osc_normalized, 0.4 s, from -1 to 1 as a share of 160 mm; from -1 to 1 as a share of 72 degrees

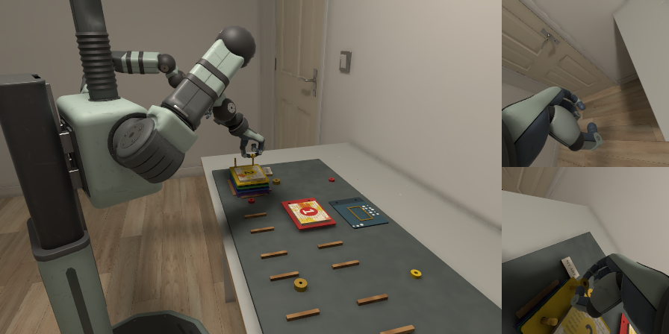R 476 -4 85, 0 1 -100, 97 -24 0, 7, tips 15 25 90, 15 51 91, 5 38 53, -9 36 47. L 502 372 135, 0 0 -100, -99 -17 0, 17, tips 14 -19 90, 14 -60 91, 6 -36 63, -8 -34 56. Base. Camera -121 -791 469, 55 74 -39, 80 -60 -2

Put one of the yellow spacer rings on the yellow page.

[-0.001, 0.001, -0.054, 0.000, 0.000, 0.000, 1.00, 0.000, 0.000, 0.000, 0.000, 0.000, 0.000, 0.000, 0.000, 0.000, 0.000, 0.000, 0.000, 0.000, 0.000, 0.000, 0.000, 0.000, 0.000, 0.56, 0.000, 0.000, 0.000, 0.000, 0.000, 0.000, 0.000, 0.000, 0.000, 0.000, 0.000, 0.000, 0.000, 0.000, 0.000]
